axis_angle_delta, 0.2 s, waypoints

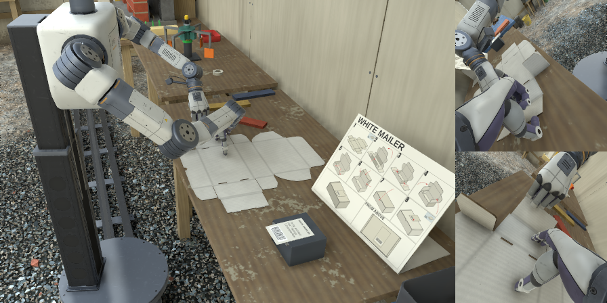R 466 149 15, 1 2 -100, -20 98 2, 96, tips 16 -10 123, 21 106 124, 3 111 125, -13 107 122, -28 104 102. L 363 258 49, 0 1 -100, -19 98 1, 10, tips 17 -14 108, 20 -35 72, 6 -44 75, -10 -40 66, -22 -39 59. Base. Camera 386 -1334 883, 6 85 -52, 100 -6 1

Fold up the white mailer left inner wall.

right position: 0.0 -0.1 -1.0; rotation: -0.94 0.13 -0.33 1.8; thumb: 0.0 0.2 0.0; index: 0.0 0.0 0.0; middle: 0.0 -0.1 0.2; ring: 0.0 0.0 0.0
left position: 0.2 -0.2 -0.1; rotation: -0.82 0.50 -0.27 0.7; gripper: 0.8; thumb: 0.0 -0.2 -0.1; index: 0.0 0.0 0.0; middle: 0.0 0.0 -0.1; ring: 0.0 0.0 0.0; little: 0.1 0.0 0.0
base: 0.0 0.0 0.0
